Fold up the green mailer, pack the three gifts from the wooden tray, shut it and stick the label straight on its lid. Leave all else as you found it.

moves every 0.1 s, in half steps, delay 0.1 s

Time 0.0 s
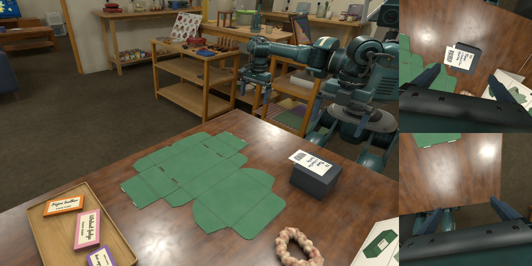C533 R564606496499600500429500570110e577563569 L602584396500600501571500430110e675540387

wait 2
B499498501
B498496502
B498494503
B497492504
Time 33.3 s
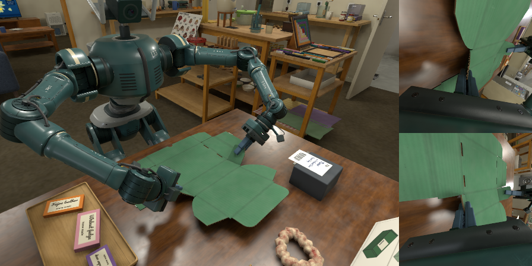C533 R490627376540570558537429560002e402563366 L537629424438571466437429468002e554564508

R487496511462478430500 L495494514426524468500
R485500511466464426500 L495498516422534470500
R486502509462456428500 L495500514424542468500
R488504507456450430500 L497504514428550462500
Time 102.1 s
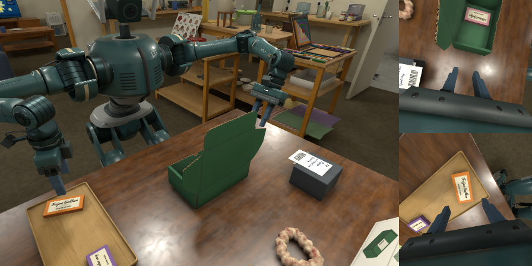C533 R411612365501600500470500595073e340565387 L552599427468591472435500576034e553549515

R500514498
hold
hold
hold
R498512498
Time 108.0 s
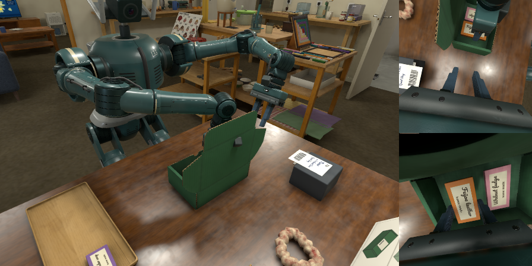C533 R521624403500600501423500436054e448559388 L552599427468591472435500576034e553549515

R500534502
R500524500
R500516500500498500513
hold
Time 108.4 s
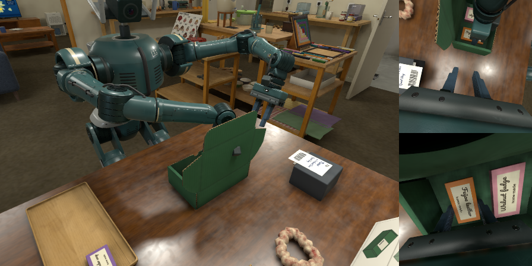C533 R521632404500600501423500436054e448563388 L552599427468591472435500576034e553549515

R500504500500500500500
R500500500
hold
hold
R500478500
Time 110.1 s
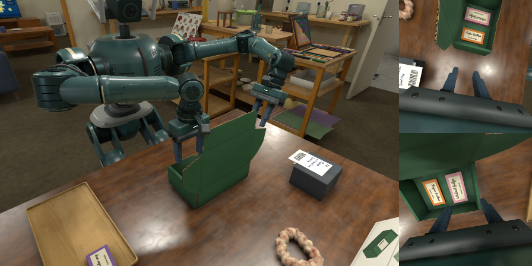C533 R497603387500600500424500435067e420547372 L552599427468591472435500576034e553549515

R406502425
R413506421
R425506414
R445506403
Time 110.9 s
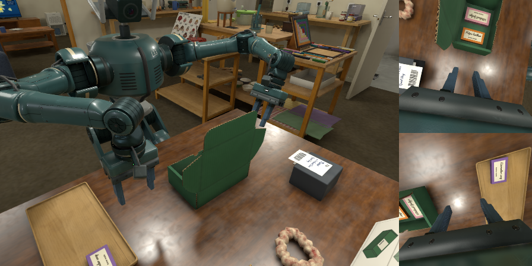C533 R465604347500600500424500436067e392552367 L552599427468591472435500576034e553549515

R425520416500506500500
R432528434
R451532453498504500500
R477530475
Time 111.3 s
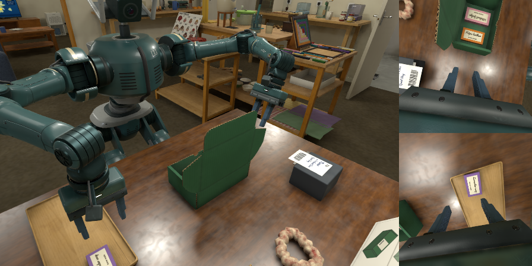C533 R451608329500600501422501438070e386554366 L552599427468591472435500576034e553549515

R492524492
R500512500
hold
hold
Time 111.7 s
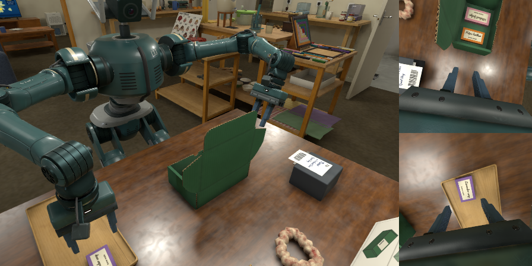C533 R448613326500600500421500439070e385557366 L552599427468591472435500576034e553549515

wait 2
R502514498
R502528494
R503544490
R503554488
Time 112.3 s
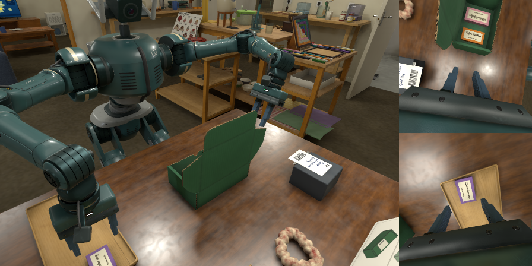C533 R448616325500600500421500439070e385558366 L552599427468591472435500576034e553549515

R503560488
R503558488
R503548490
R504534494
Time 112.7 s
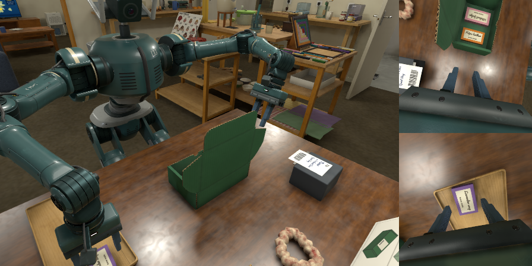C533 R449628322500600500421500439070e388563366 L552599427468591472435500576034e553549515

R502518496
hold
hold
R500498500500502500466
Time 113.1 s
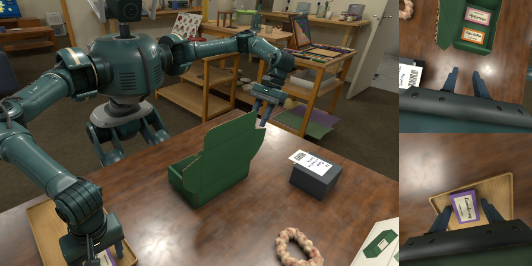C533 R450633321500600500421500439070e390565366 L552599427468591472435500576034e553549515

hold
hold
hold
hold
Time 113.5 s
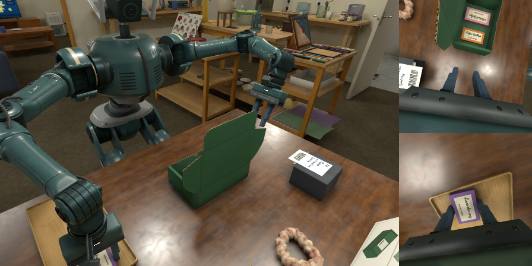C533 R450633321500600500420500439050e390565366 L552599427468591472435500576034e553549515

hold
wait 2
R500484500
R500462500e498480500
R502432502e498466500
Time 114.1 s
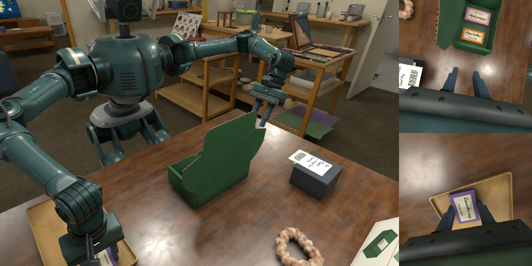C533 R450632321500600500420500439049e390564366 L552599427468591472435500576034e553549515

R506414508
R515404517
R524408533500498500500
R543432556500496500500
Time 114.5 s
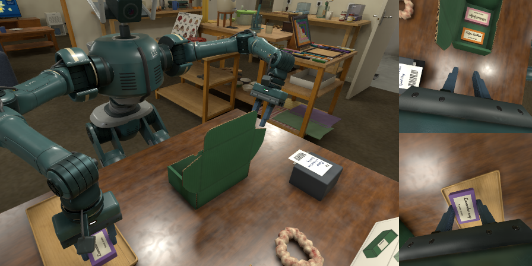C533 R451615323500600500420500440049e389557366 L552599427468591472435500576034e553549515

R556458577500496500500
R561480595500496502500
R558488603500496500500e516480503
R544492610502496500500
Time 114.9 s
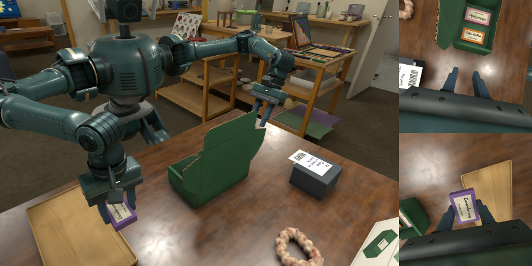C533 R461605339500600500422500437049e391552366 L552599427468591472435500576034e553549515

R536496612502498500500
R544500606
R561504593
R583506580
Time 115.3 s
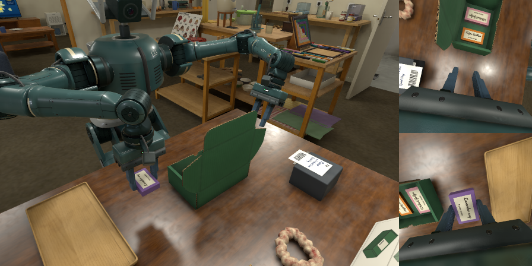C533 R470604362500600500423500436049e395549367 L552599427468591472435500576034e553549515

R598508571
R604508566e607492524
R600510563
R587518553
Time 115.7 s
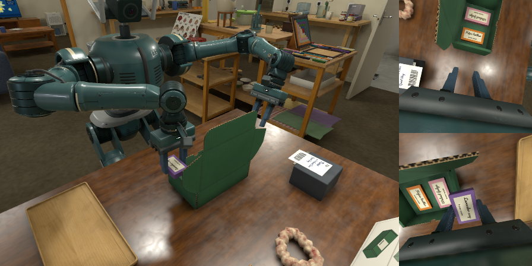C533 R487605376499600501423500436049e415549370 L552599427468591472435500576034e553549515

R571528544
R548532529
R527528517
R510516505
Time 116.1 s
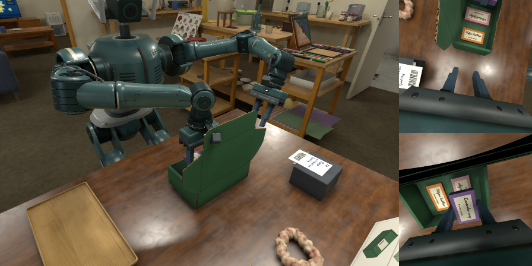C533 R505610388500600501423500436049e430551376 L552599427468591472435500576034e553549515

hold
R500500500
hold
R500502500
R498514500
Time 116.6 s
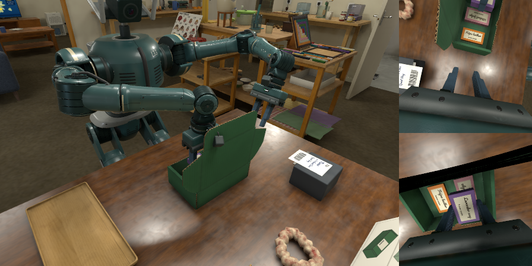C533 R506612389500600501423500436049e432552377 L552599427468591472435500576034e553549515

R498530500
R498548500
R500558500
R500556500
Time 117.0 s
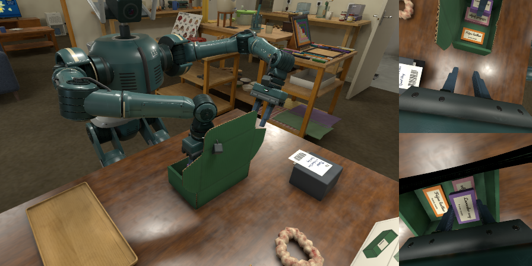C533 R506620389500600501423500436049e432555376 L552599427468591472435500576034e553549515

R500544498
R500528500
R500520500498498500513
hold
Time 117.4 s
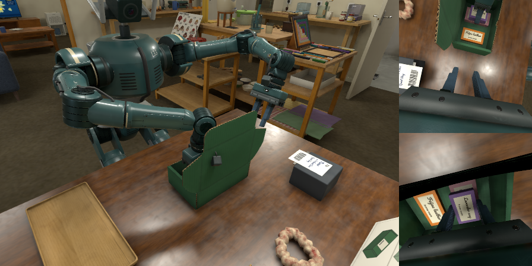C533 R506628389500600501423500436049e433560376 L552599427468591472435500576034e553549515

R498504500500500500500
hold
R500500500
hold
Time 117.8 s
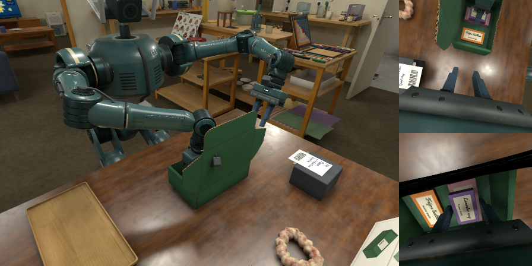C533 R506629388500600500423500436062e433561376 L552599427468591472435500576034e553549515

hold
hold
R500480500 L506492498501488510500
R500456500 L512480493499474524500
R502430500 L519466487502460540500
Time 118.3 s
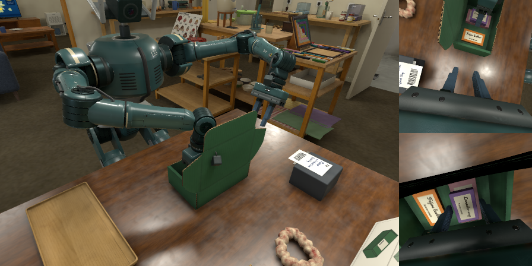C533 R506628389500600500423500436062e433560376 L553599427467590472433499574034e553549515

R498418498500502500497 L525458485505448550500
R486418493502516496500e474454493 L523458483511440557500
R471430486506532492493e451460483 L515460483519434561500e500500492
R453446477509552487500 L505466484532432564500e498496492
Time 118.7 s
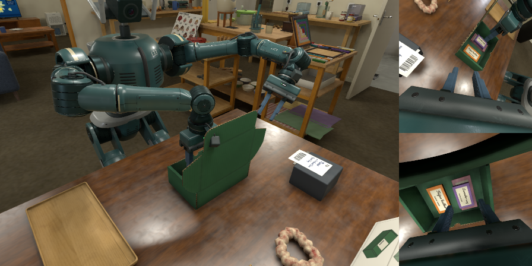C533 R505612388501600501421501439059e430552376 L557591424451577460416470545034e554551515

R438460471513568485496 L501470486540430568500e500496492
R434466470519574485500 L499472486546430572500e500498492
R442468467521574485497 L497472484548434575500e499500490
R458470460525568489500 L493478482550438577500
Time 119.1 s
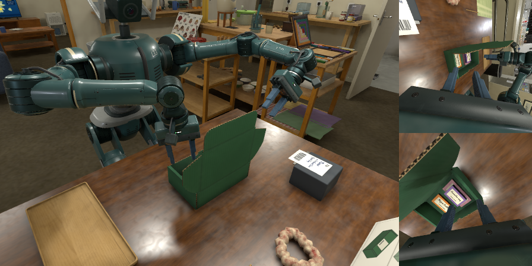C533 R491601381516598509402517487048e410548369 L558583420439560449439423482034e554550513

R473474455528560492500 L493482478552442577500
R483476453530554494500 L493484476556448579500
R487478451530552496496 L491484474557454583500
R487476451532552498500 L491484476559458585500
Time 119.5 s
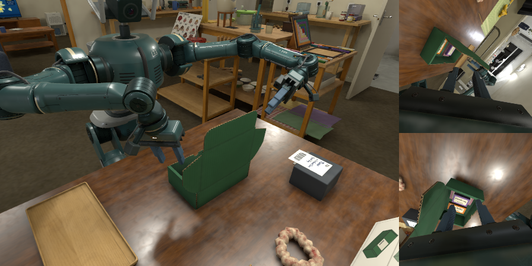C533 R486596373526595518406520529048e397550367 L557579416432546443494419441034e553551510

R487476451534550498497 L491482476559462585500e497504482
R491478450534548500500 L491484478559468581500
R495480450532544500500 L491484478554474575500
R507484452524532501500 L495490484541482560500
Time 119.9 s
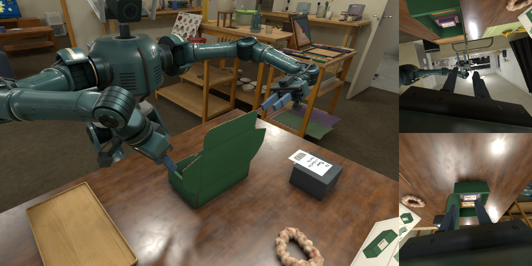C533 R484591361537588531427507568041e392552367 L555575411425525438556473421034e553553506

R518490455514520501497 L495494488526490539500
R529496472506508502500 L487496485513496517500
R531500486502502502500 L479500481
R524500499 L477500483
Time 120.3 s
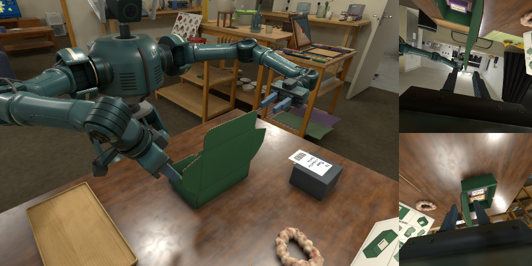C533 R488589353540585535436499577038e397553366 L553574407424517437564501423034e553554504

R516500505500500500500 L481500487500500500500
L490498493
R502500502500500500497 L496500496
hold
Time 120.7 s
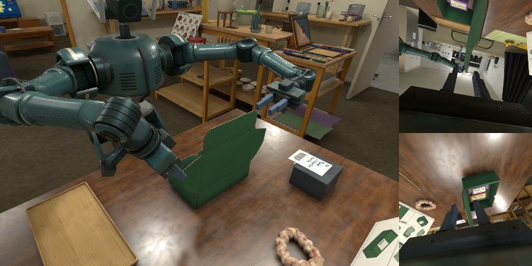C533 R491589354540585535436499577038e401553367 L549574405424517437564501423034e552554503

hold
hold
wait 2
R506504504498500504500 L492500492
R514512507494500508492e520486505 L479500481500500500493
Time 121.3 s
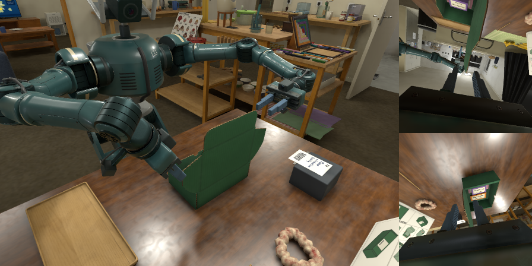C533 R491589354540585535436499577035e401553367 L549574405425518437564501423034e552554503

R523520513489498513500 L466500470
R525522515485498515487 L458498464498500500490
R523520513487500515500 L462498468e493490484
R517514509491500511491 L475500477500498500490
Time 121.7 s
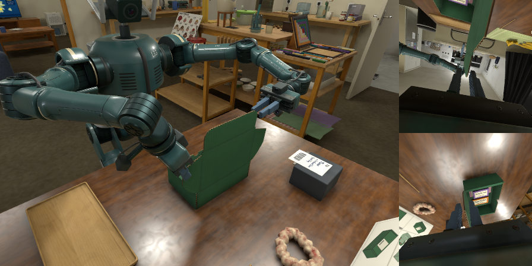C533 R496593357531591528435499576018e407550368 L542574398424517437564501423018e552554500

R508508506 L487500489
L496500496500500500500
hold
R500500500500500500492 L500500500498500498493
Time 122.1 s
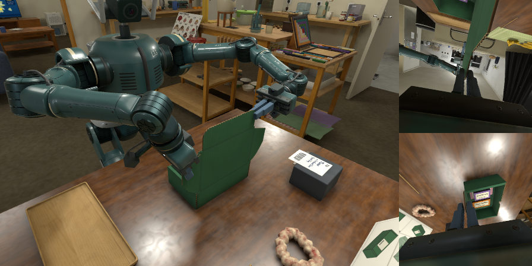C533 R497594358528593525435499576008e411549369 L540574396425517436565501424007e551553499

L496500504489500491500
L493502510477500481500
L487506517456500464500
L483510523439500449500
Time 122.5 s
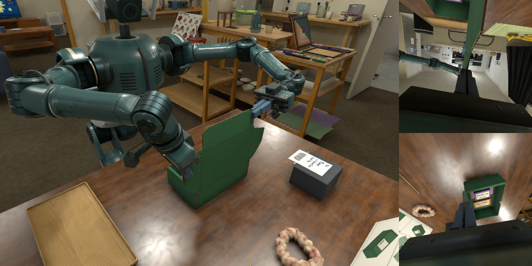C533 R497594358528593525435499576002e411549369 L539574397427517434564485425002e552553501

R500500502500500500500 L481518525426500438500
L483524523422502434500
L487530521420502432500e508556544
Re502502500 L489534517420500432500e504560534
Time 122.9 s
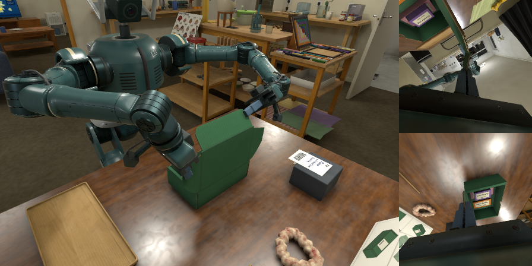C533 R497594358529593524435500576002e410549369 L534577402433511427544426449002e555560514

L493536510420500432500e499566526
L496538506422500432500e495570514
L502538500422500432500e492570498
L506538496422498434500e487570491
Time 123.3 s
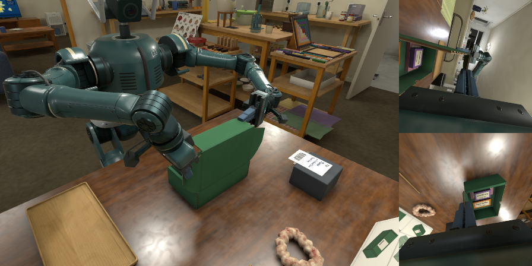C533 R497594358529593524435500576002e410549369 L533585404435499424499400502002e555573519

L508534492426498436500e485566483
L509528489437498445500e485550479
L506516494e491526486
L500502500502498500500e502494502
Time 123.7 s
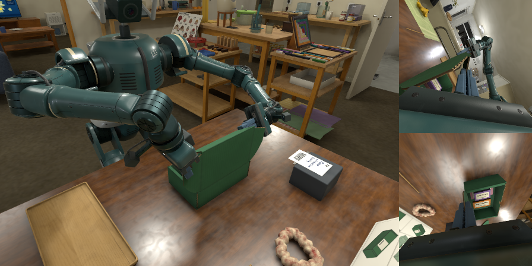C533 R497594358529593524435500576002e410549369 L534591403433489427461422548002e552587515

L494486506538498530500
L493474510561498551510
L494468508569500558508
R500500500500500500500 L498468506567500558515
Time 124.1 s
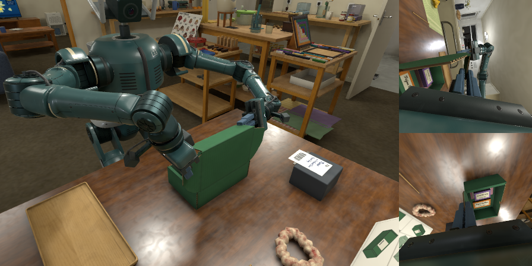C533 R497594358529593524435500576002e410549369 L533587404436495424482404521011e553582518

L511474511559500551500
L525478521548500537518
L546486532529502516500
L556492537510504491500
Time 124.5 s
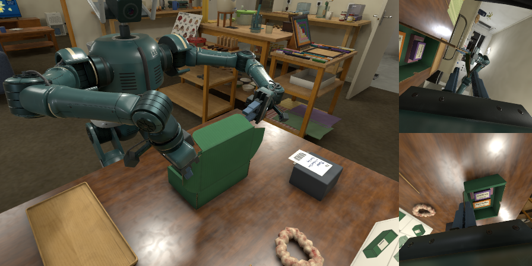C533 R497594358529593524435500576002e410549369 L537582407436505424515403481029e555571521

L554504531490510459500e500478506
L541506516472516429503e500478492
L532510504463524414500e501482478
L530512502459530410500e500488472
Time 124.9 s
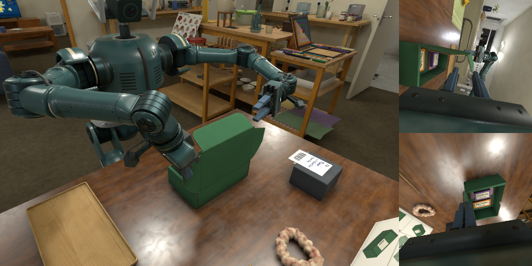C533 R497594358529593524436500576002e410549369 L547583413434520428478403492032e555566522

L530512502459536410500e500486466
L528514502459542412500e498482464
L528514500459548414500
L530514502461552418503
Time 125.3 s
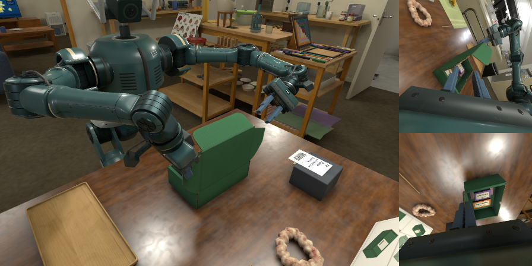C533 R497594358529593524435500576002e410549369 L553585413435543437428438532032e555563516

L528512500466556422500
L524514501472556427500
L512518495492544436500
L501518490513528445500
